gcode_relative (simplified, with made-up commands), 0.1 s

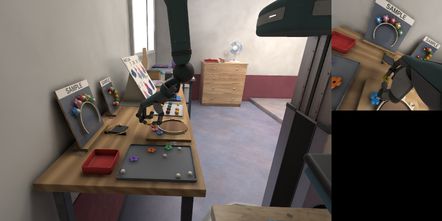R 503 55 42, 2 20 -98, 98 -20 -2, 12, tips 18 27 106, 18 64 108, 6 44 70. Base. Camera 340 659 327, 15 -93 -34, -99 -17 1

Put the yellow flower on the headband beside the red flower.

G91 G1 X-1.4 Y-6.8 Z0.0 A1.3 B0.2 C-2.8 S9.6
